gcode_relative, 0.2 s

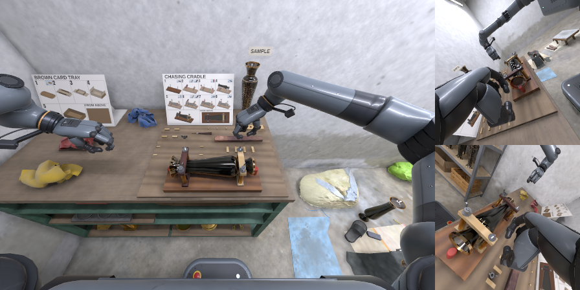R 563 -109 190, 0 3 -100, -18 98 3, 7, tips 17 30 108, 25 63 110, 6 44 75, -13 40 66. L 458 383 225, 3 -25 -97, -16 95 -25, 8, tips 18 -29 107, 25 -64 109, 6 -44 75, -13 -40 67. Base. Head 0 47. Camera 130 0 602, 68 0 -73, 0 -100 0

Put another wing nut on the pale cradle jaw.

T1 G91 G1 X37.6 Y-5.7 Z-19.5 A-1.1 B0.0 C-3.0 S7.3
T2 G91 G1 X0.0 Y0.0 Z0.0 A0.0 B0.0 C0.0 S8.1
